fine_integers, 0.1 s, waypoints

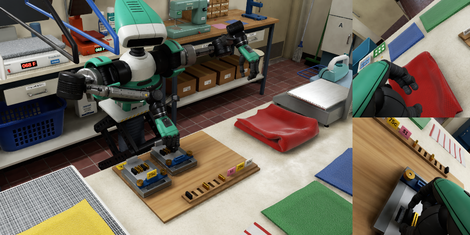R 459 -133 52, -1 0 -100, 100 -9 -1, 18, tips 16 24 124, 15 69 125, 6 45 63, -10 42 56, -22 42 51. L 482 304 264, 1 0 -100, -100 0 -1, 24, tips 15 -28 124, 24 -66 125, 7 -66 125, -10 -40 66, -22 -39 60. Base. Camera 1347 -924 870, -64 59 -49, 67 74 2
45865,-13316,5174,-23156,-21077,130,1792,1552,2405,12400,1519,6853,12486,628,4541,6261,-1022,4172,5638,-2203,4181,5116,48173,30376,26393,-22169,22150,-90,2358,1505,-2763,12425,2396,-6609,12530,671,-6634,12532,-1012,-3993,6617,-2157,-3871,5975,0,0,0

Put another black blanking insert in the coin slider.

45892,-13317,5324,-23276,-21008,7,1970,1550,2175,12398,1520,7088,12485,628,4341,6961,-1022,4072,6038,-2103,3981,5416,48155,30328,26397,-22168,22148,-92,2433,1499,-2717,12428,2363,-6666,12534,673,-6637,12534,-1018,-3989,6607,-2130,-3869,5983,1,1,-2
